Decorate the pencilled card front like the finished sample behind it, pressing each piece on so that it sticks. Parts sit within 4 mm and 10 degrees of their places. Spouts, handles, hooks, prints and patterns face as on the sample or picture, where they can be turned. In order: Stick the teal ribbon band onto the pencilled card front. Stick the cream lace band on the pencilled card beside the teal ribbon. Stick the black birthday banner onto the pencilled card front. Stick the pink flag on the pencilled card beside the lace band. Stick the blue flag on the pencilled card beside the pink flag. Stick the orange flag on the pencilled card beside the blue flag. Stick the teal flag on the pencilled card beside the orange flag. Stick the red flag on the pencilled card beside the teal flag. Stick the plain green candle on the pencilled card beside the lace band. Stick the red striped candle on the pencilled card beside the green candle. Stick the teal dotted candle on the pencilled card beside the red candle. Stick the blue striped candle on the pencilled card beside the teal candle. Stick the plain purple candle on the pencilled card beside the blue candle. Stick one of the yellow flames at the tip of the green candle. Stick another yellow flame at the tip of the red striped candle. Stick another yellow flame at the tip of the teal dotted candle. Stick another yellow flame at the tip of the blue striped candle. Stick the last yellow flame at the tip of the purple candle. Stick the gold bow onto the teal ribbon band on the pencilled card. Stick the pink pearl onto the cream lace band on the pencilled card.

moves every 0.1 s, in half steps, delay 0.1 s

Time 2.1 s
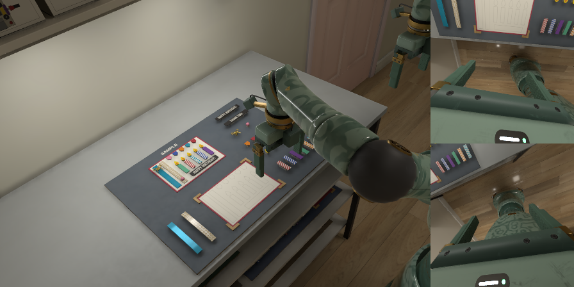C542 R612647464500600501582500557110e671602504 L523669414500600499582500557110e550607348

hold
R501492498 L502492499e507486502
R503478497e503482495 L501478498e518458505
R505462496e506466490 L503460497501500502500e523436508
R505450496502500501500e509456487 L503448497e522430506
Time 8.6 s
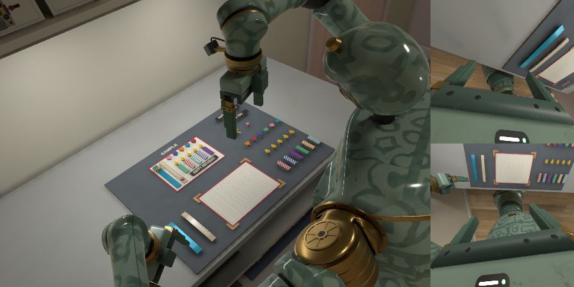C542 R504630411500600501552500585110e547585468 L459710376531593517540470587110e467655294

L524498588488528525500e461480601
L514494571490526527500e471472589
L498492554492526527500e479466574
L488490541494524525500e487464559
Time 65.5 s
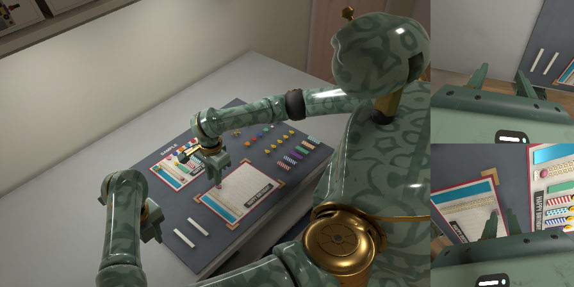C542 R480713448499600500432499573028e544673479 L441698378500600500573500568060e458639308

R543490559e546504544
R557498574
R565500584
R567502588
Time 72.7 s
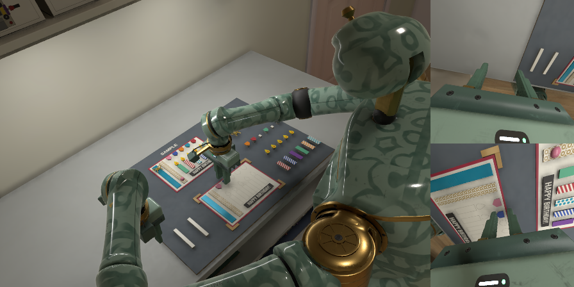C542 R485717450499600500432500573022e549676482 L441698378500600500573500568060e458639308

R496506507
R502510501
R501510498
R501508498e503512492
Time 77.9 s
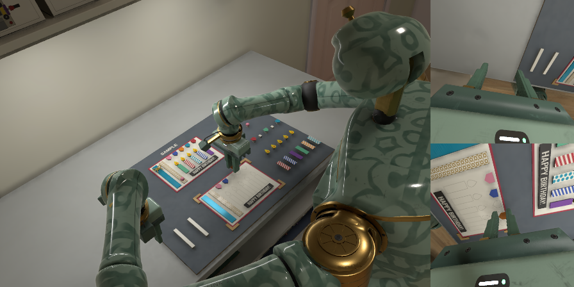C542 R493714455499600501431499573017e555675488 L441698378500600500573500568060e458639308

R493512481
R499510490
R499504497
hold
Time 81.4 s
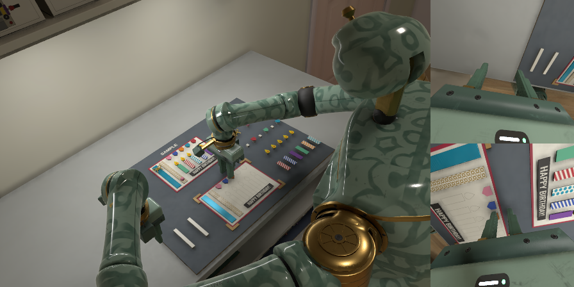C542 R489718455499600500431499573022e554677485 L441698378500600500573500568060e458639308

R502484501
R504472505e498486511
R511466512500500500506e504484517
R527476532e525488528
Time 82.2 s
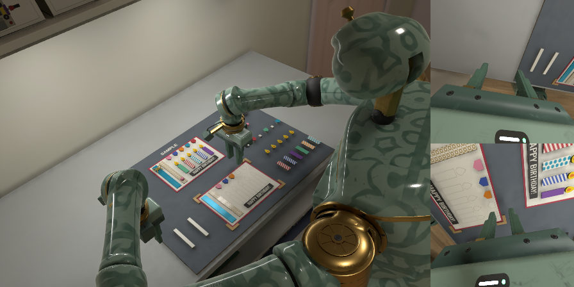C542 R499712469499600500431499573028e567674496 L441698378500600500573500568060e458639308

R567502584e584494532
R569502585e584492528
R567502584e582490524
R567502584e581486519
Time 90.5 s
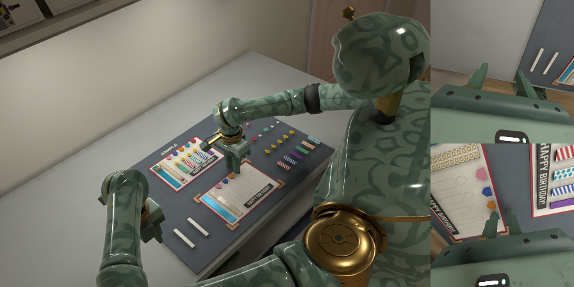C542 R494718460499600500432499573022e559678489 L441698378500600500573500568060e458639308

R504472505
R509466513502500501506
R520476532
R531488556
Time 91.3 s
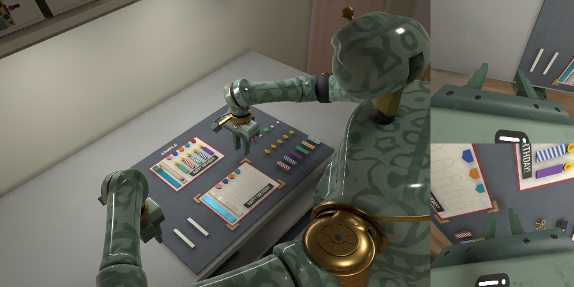C542 R504712478499600501432499573028e574674499 L441698378500600500573500568060e458639308

R534502558
R526504545
R517510530
R511512516
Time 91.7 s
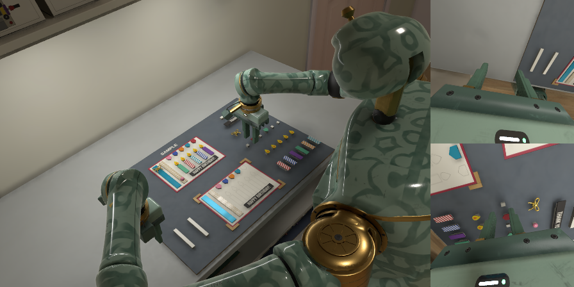C542 R510713489499600501432499573028e581674501 L441698378500600500573500568060e458639308

R506508506
R502504504
hold
hold
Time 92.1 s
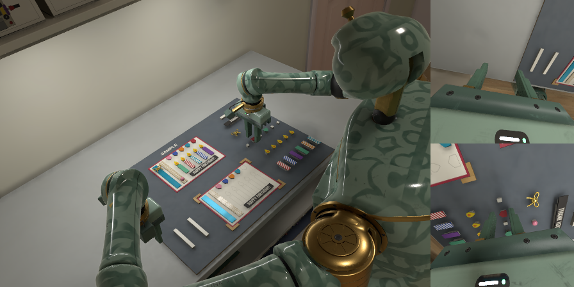C542 R512715491499600501432499573028e583674501 L441698378500600500573500568060e458639308

hold
R501506498
R500510500
R500510500
hold
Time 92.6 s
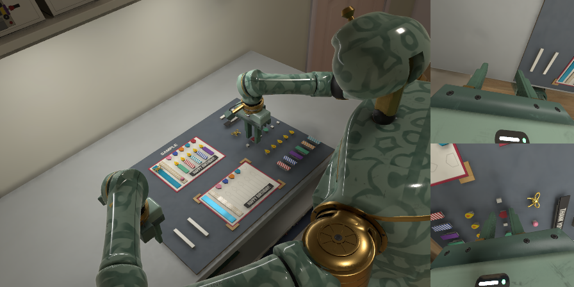C542 R512716492499600501432498573028e583675500 L441698378500600500573500568060e458639308

hold
hold
R501500498498500499472
hold
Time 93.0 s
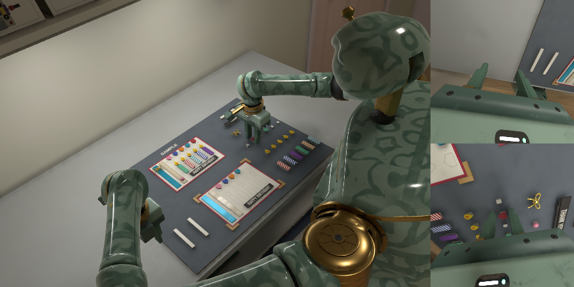C542 R511717492499600501432498573028e583675500 L441698378500600500573500568060e458639308

R500500500
hold
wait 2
R500492500
R500484500
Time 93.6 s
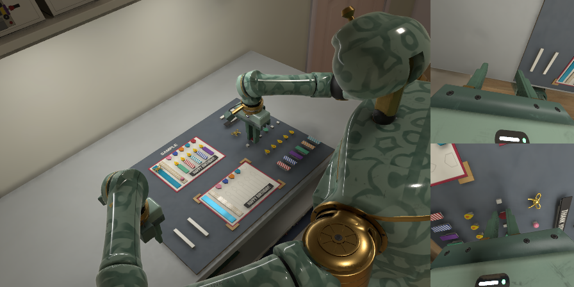C542 R511717492499600500432499573017e583675500 L441698378500600500573500568060e458639308

R500474496
R498470489
R490480467
R481494445
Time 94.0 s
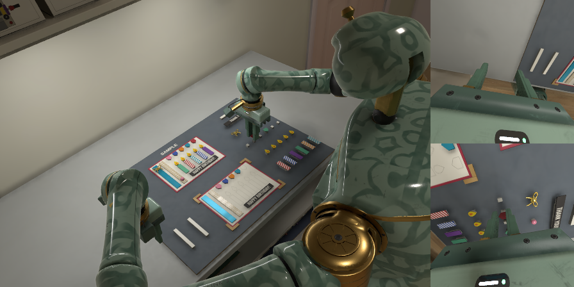C542 R511712490499600500432499573017e580672501 L441698378500600500573500568060e458639308

R475502427e461514482
R473506421
R474508422
R476508430
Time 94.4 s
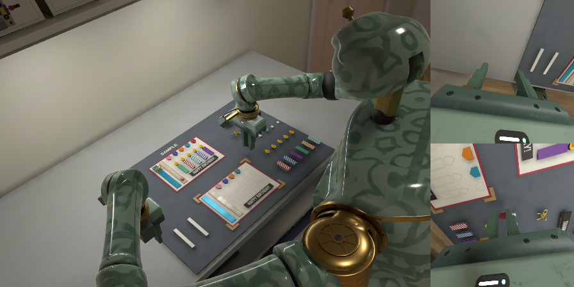C542 R506713474500600500432500573017e571674497 L441698378500600499573500568060e458639308

R482508443499500502500
R488508456
R492510471
R495512482
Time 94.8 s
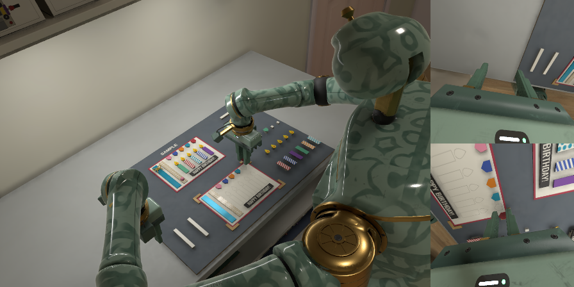C542 R502714464499600500432499573017e566675495 L441698378500600500573500568060e458639308

R498510492
hold
R501500498
hold
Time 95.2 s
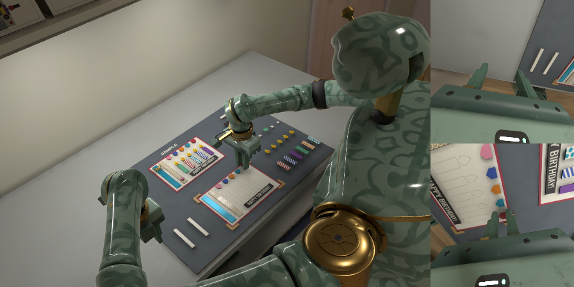C542 R501716461499600500432499573017e565677493 L441698378500600500573500568060e458639308

hold
hold
R502506501500494500500
R502512501502490501500e504516491
R501512498e504518491
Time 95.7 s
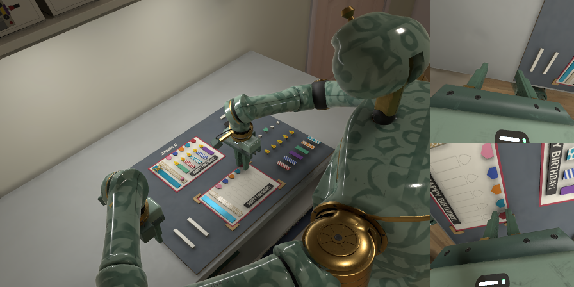C542 R501717462499600500430499571017e565677493 L441698378500600500573500568060e458639308

R501510498500498500500
hold
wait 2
R500502500
R500500500500500500510
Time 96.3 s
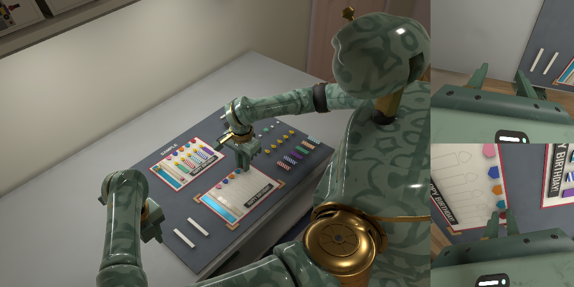C542 R501718462499600500428499570017e566680492 L441698378500600500573500568060e458639308

R500500500502500501505
hold
hold
hold
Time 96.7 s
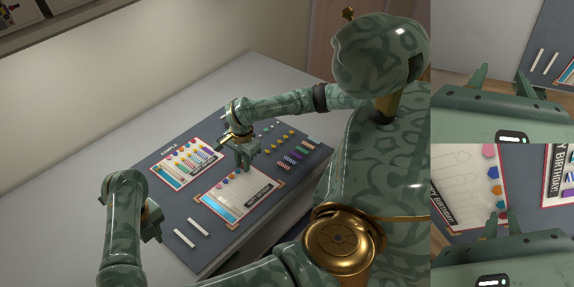C542 R501719462499600501428498570022e566680492 L441698378500600500573500568060e458639308

hold
R500492500
R499484502
R490488512498506499500
R484496521498510499500
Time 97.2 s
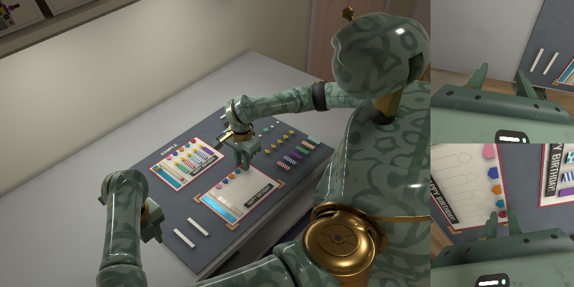C542 R500717463499600501430499571022e565678492 L441698378500600500573500568060e458639308

R488502516
R494506506
R500510500
R502510501
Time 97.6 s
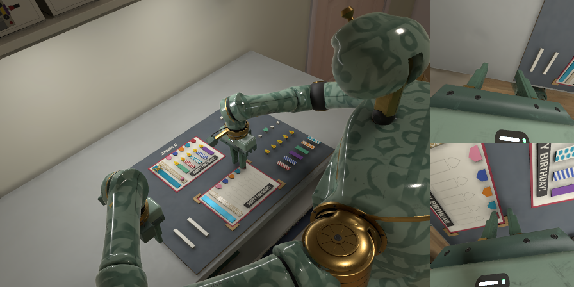C542 R498718465499600500432499573022e564678492 L441698378500600500573500568060e458639308

R502508501
hold
hold
R502496501
R502486501
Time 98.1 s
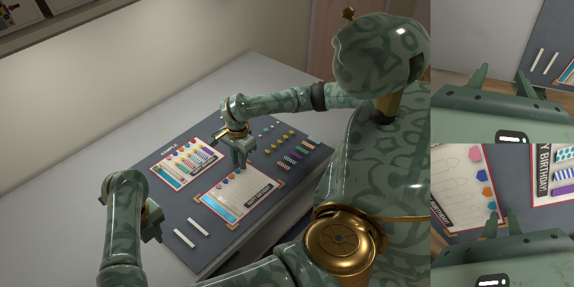C542 R498718465499600500432499573022e564678492 L441698378500600500573500568060e458639308

R500480500500506500500
R503478499500514500500
R511478502500520500500
R519480503500524500500
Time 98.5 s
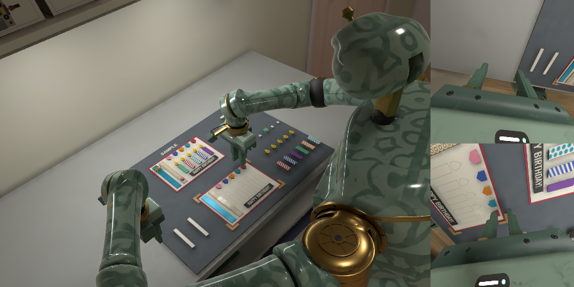C542 R499713465499600500438499579022e564674494 L441698378500600500573500568060e458639308

R532488506500530500500e525490516
R541494507500534500500
R544498509500536500500
R544500509500538500500
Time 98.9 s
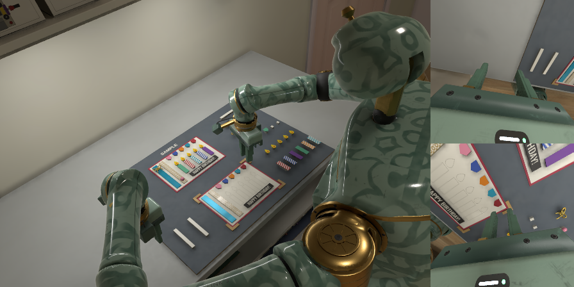C542 R506712466499600500456499590022e569673497 L441698378500600500573500568060e458639308

R544502509500536500500
R544502509498536499500
R544500509498536499500
R544500509500536500500
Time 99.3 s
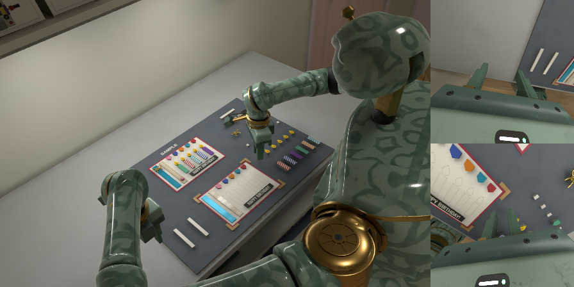C542 R516712469499600500486500599022e580669503 L441698378500600500573500568060e458639308

R542500508500536500500e540494512
R544500509500536500500
R545500508499536497500
R544500509499536497500
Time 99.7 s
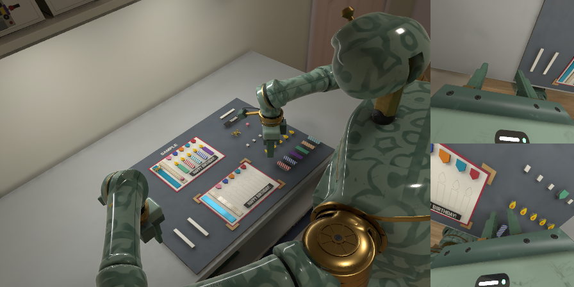C542 R524712470498600500509500600022e587668505 L441698378500600500573500568060e458639308

R544500509500536500500
R544500509500536500500
R544500509500536500500
R542502508500536500500
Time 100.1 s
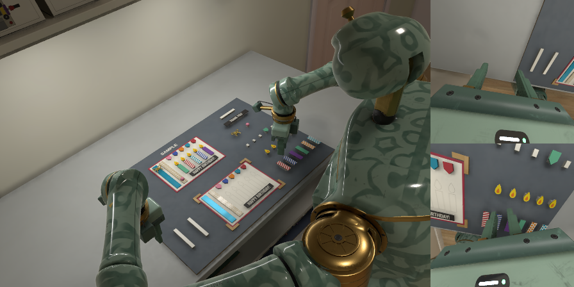C542 R534712472499600500536500593022e596664507 L441698378500600500573500568060e458639308

R542502508500536500500
R542500508498534499500
R541500507498532499500
R536500507500528500500
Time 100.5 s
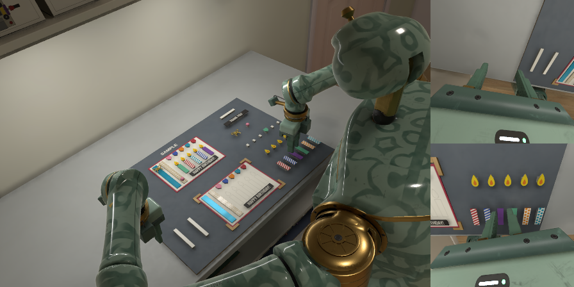C542 R543713474499600500559501581022e606660508 L441698378500600500573500568060e458639308

R530502505500524500500
R523504505500518500500
R515508503501512498500
R509510501500506500500
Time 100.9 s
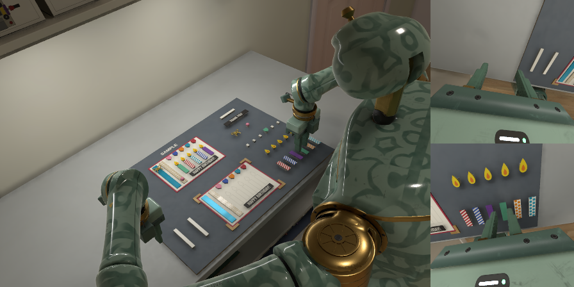C542 R548714475499600500571501570022e613656507 L441698378500600500573500568060e458639308

R504508500500502500500
R502504501500502500500
hold
R501500498
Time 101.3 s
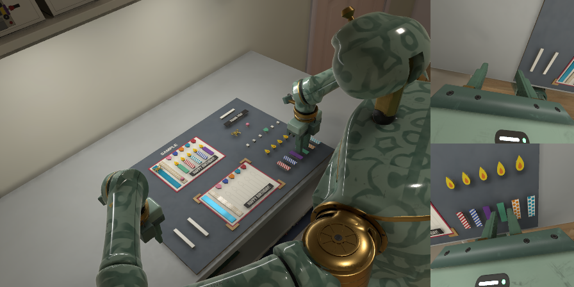C542 R549715475499600500573501568022e614656507 L441698378500600500573500568060e458639308

hold
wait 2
R500506500
R502512501
R502510501
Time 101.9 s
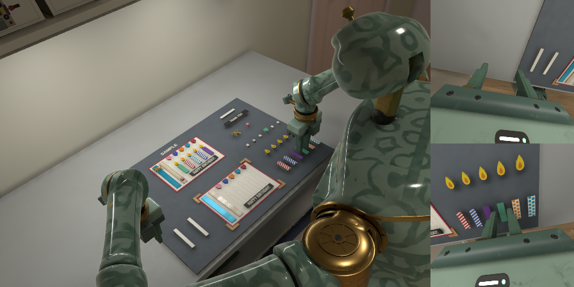C542 R549716475499600500573501568022e614656507 L441698378500600500573500568060e458639308

R500504500
hold
hold
R500500500500500500491
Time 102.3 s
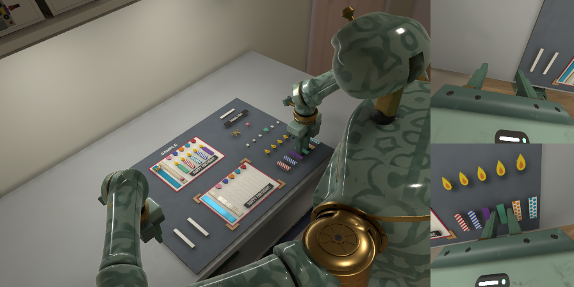C542 R549717475499600500573501568022e615657507 L441698378500600500573500568060e458639308

hold
hold
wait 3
R501492498
R501484498
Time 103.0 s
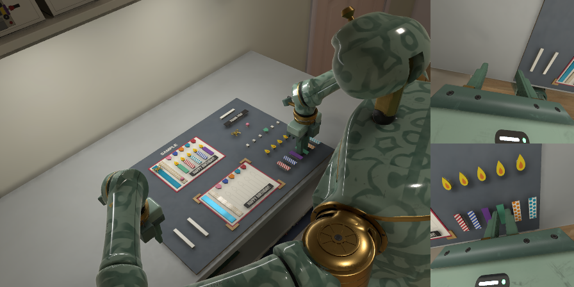C542 R549717475499600500573501568014e614656507 L441698378500600500573500568060e458639308

R497474498
R489468491
R469476475
R449490458
